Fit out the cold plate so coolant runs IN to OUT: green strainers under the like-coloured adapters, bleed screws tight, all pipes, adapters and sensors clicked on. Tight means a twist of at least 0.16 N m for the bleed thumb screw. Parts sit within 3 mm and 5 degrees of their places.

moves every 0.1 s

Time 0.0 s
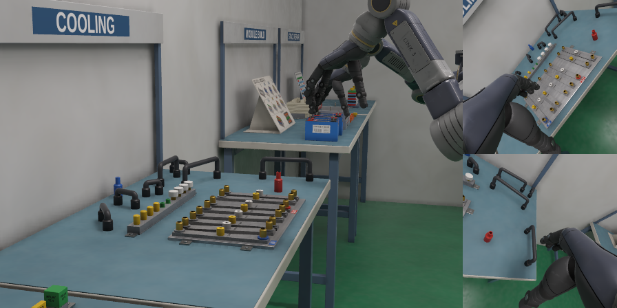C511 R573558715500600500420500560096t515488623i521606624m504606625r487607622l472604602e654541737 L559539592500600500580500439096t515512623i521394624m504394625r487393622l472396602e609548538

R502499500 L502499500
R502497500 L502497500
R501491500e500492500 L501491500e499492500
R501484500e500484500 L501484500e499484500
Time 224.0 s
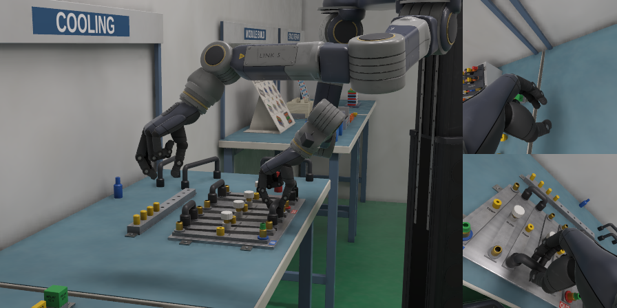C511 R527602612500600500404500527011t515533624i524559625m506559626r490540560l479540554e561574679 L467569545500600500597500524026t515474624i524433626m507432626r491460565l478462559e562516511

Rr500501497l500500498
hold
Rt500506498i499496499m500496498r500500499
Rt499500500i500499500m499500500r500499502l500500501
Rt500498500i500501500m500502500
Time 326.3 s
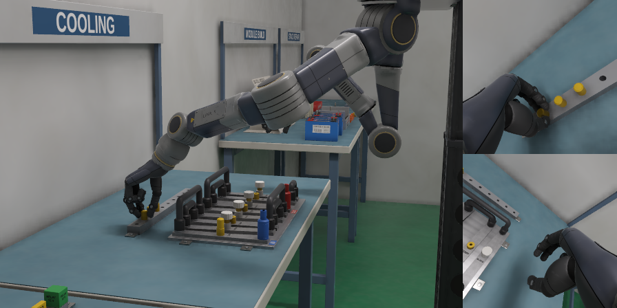C511 R533569698499600500404499527034t515523625i524571625m506572625r490540566l479539559e609576685 L448608613500600500596500473010t515467625i524444626m506440626r490460566l479461560e525535549

Lt501488497i499502498m500506498r500499498l500500498
Lt501489498r500500497
L501498500t501491498l501500497
L501493500i499503499r500500497e498495499
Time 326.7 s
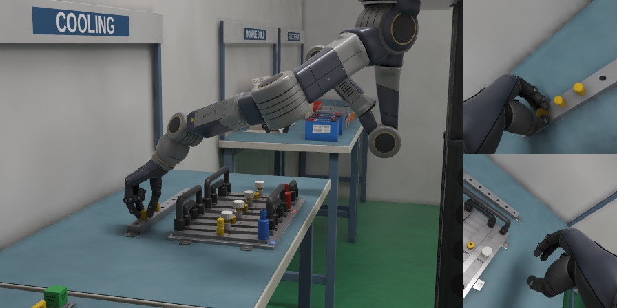C511 R533569698499600500404499527034t515523625i524571625m506572625r490540566l479539559e609576685 L448608613500600500596500473008t515465625i524444625m506440626r490460563l479461558e525535549

L501488500r500500497l501499497e497492497
L502484500501499500500e498492496
L503480500501497500500r500499498l500499498
L507471500500495500500
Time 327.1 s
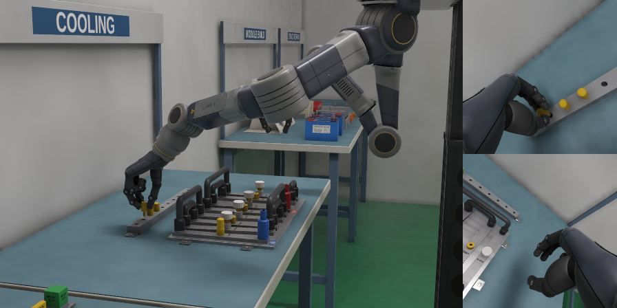C511 R533569698499600500404499527034t515523625i524571625m506572625r490540566l479539559e609575685 L448602613499600501597501475008t515465625i524444625m506440626r490460560l479460555e524531547

L514464500500492500500
L525463499500490500500m500506498r500499499l500499499e504490487
L535468498500490500500t501490497i499504499m500507498e506491485
L543476497500490500500r500499498l500499498e509497486
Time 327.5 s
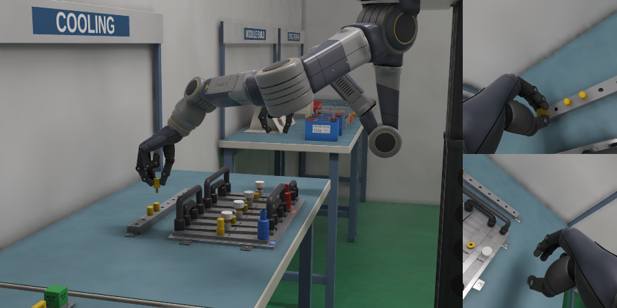C511 R533569698499600500404499527034t515523625i524571625m506572625r490540566l479539559e609575685 L458587612499600501599501488008t515465625i524444625m507440626r490459559l478459554e526528541

L547484497499489499500e511504488
L549493497499489499500t500489497i499505498r500499498l500500498e511509492
L550500498500490499500e512512494
L550506498500490499500e513515496
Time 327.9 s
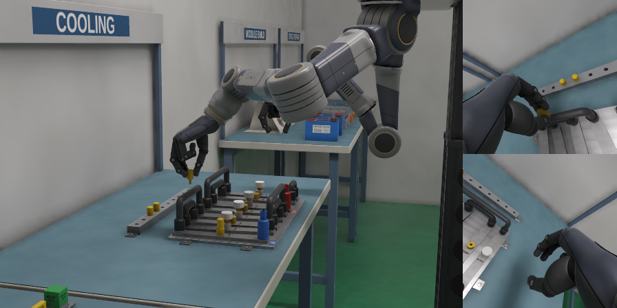C511 R533569698499600500404499527034t515523625i524571625m506572625r490540566l479539559e609576685 L479583611499600501600501504007t515465625i524445625m507441626r490458557l478459551e532531537

L549512497500489500500e512517500
L546519498500489500500e512520502
L539524499499491499500e511520505
L526524499499493499500t500491497i499503499m499507497e509516506
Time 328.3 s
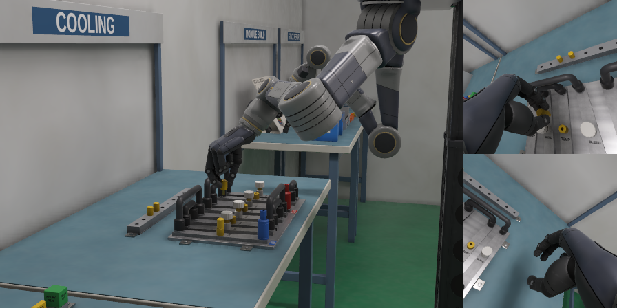C511 R533569698499600500404499527034t515523625i524571625m506572625r490540566l479539559e609575685 L498590609499600500598501520007t515465625i524445625m507441626r490457557l478459551e538539537

L513520500500495499500t500492497i500502499m499506497
L505511500r500500501l501500501
L502503500500499500500t500492498
Lm500506498
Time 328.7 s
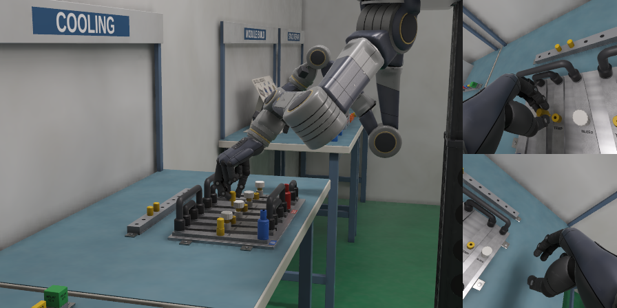C511 R533569698499600500404499527034t515523625i524571625m506572625r490540566l479539559e609575685 L501596609499600500597501525007t515465625i524445625m506441626r490458557l479459552e540542538

hold
hold
L501502500
L500506500
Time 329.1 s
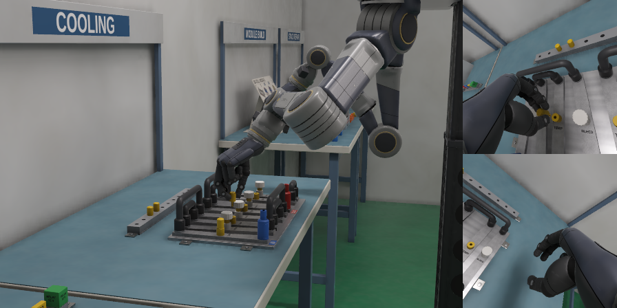C511 R533569698499600500404499527034t515523625i524571625m506572625r490540566l479539559e609575685 L501596609499600500597501525007t515465625i524445625m506441626r490458558l479459552e540542538

L500507500
L501507500499500500500
L501507500
L501507501
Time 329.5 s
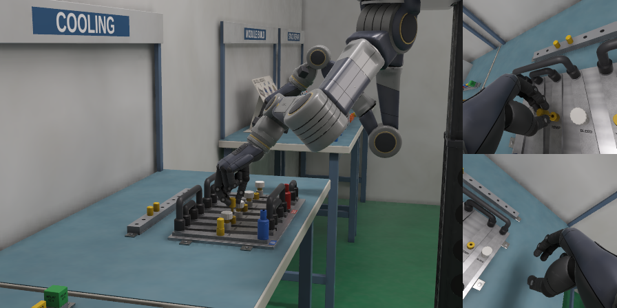C511 R533569698499600500404499527034t515523625i524571625m506572625r490540566l479539559e609575685 L501600609500600499597501525007t515465625i524445625m506441626r490458558l479459552e540543538

L501508500
L501509500
L501509500
L501509500
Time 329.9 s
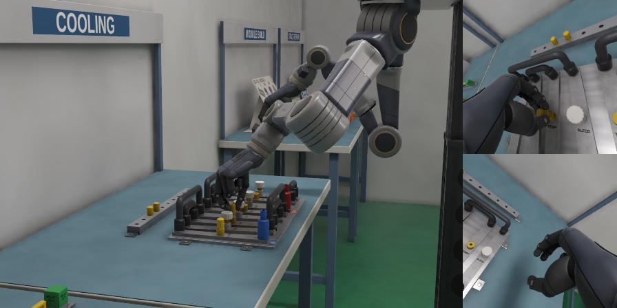C511 R533569698499600500404499527034t515523625i524571625m506572625r490540566l479539559e609575685 L501604609500600499597501525007t515465625i524445625m506441626r490458558l479459552e541545539

L501506500
hold
hold
L501500499500500499500t500496499i499501500m500503499
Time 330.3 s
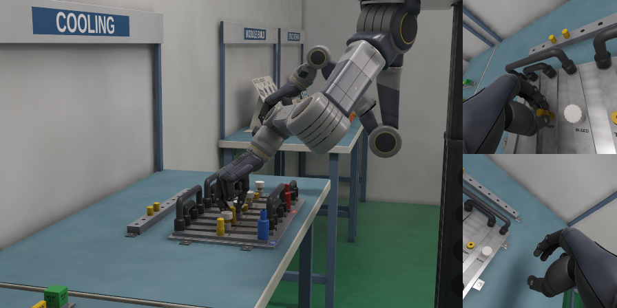C511 R533569698499600500404499527034t515523625i524571625m506572625r490540566l479539559e609575685 L501605609499600500597501525007t516465625i524445625m506441626r490458558l479459552e541545539

Lt500501500i500501500m500501500
Lt500502500i500499500m500499500
L501499500t500503500i500497500m500497500
L500490500t500503500i500495500m500496500e495495499
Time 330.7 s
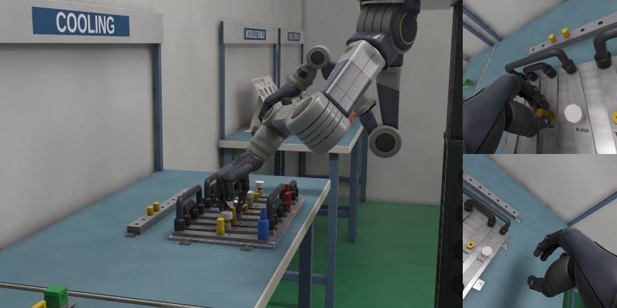C511 R533569698499600500404499527034t515523625i524571625m506572625r490540566l479539559e609575685 L501605609501600499597500525011t516467625i524443625m506439626r490458558l479459552e541545539

L498482500t500507500i500491500m500493500r500500502l500501502
L492489498t499505499m500495499r500500503
L487501496r500502506l501503503
L490510497i499498500m500500499l501502503
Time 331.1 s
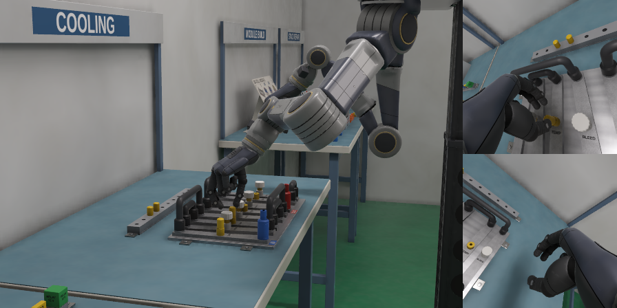C511 R533569698499600500404499527034t515523625i524571625m506572625r490540566l479539559e609575685 L497601608501600499597500525025t515473624i524434625m506433626r490458561l479460554e540543538

L497513499t500499500
L500512498r500500502l500500502
L499510498t501495500r500500502
L498503498l500500502
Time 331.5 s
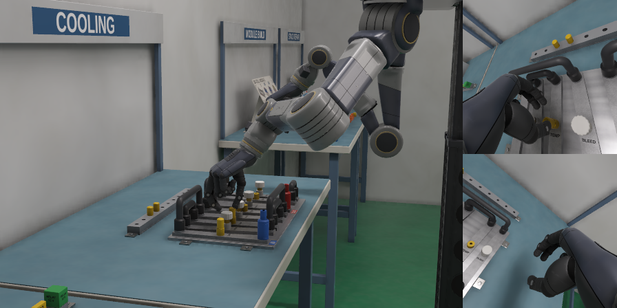C511 R534569699499600500404499527034t515523625i524571625m506572625r490540566l479539559e609575685 L497602609501600500597499525027t514476624i523434625m506433625r490459565l479462557e540543539

L500497498499500501500t502495501
L508497501t502494500e499499500
L517501504l500499501e500502502
L515507504
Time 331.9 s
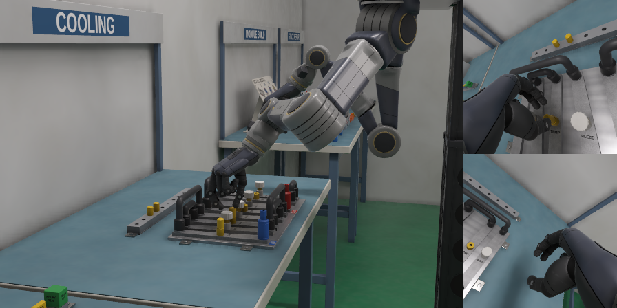C511 R532569698499600500404499527034t515523625i524571625m506572625r490540566l479539559e609575685 L500602609501600500597500525022t516470624i523434625m506433625r490459566l479462559e540543539

L507511502t500501500
L502508500t499502500
L501503500t499503500
hold
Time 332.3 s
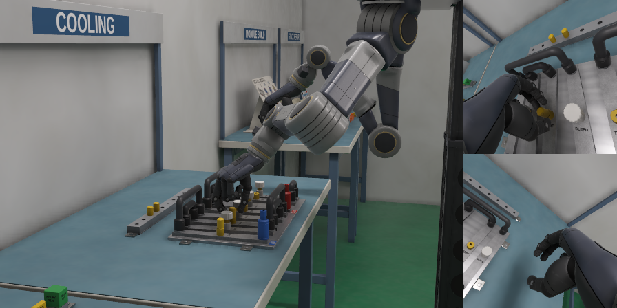C511 R533569698499600500404499527034t515523625i524571625m506572625r490540566l479539559e609575685 L501605609500600499597500525023t515471624i523434625m506433625r490460566l479461559e541545539

hold
Lt500496500i500504500m500504500
Lt500495500i500505500m500505500
Li500505500m500505500
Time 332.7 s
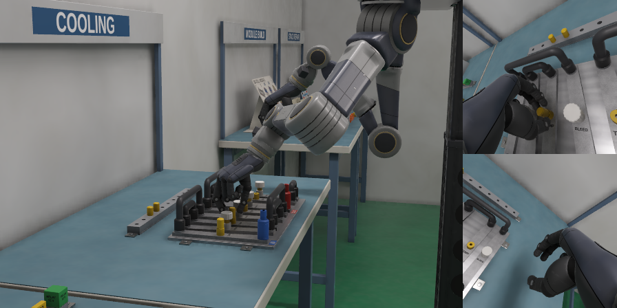C511 R533569698499600500404499527034t515523625i524571625m506572625r490540566l479539559e609575685 L501605610500600499597500525016t515469624i523438625m506437625r490460566l479461559e541545539

Lt500496500i500505500m500505500
Lt500496500i500505500m500503500
Lt500496500i500505500m500500499
Lt500496500i500506500m500499499
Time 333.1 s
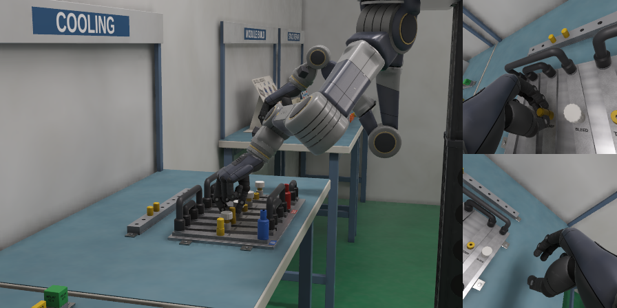C511 R533569698499600500404499527034t515523625i524571625m506572625r490540566l479539559e609575685 L501605609500600499597500525010t515466624i524442626m506439626r490460566l479461559e541545539

Lt500497499i500502499m500503499
Lt501493497i499503498m500507498r500500498l500500498
Lt501491497i499504498m500508498r500500497l501500497
Li499505498m499506498
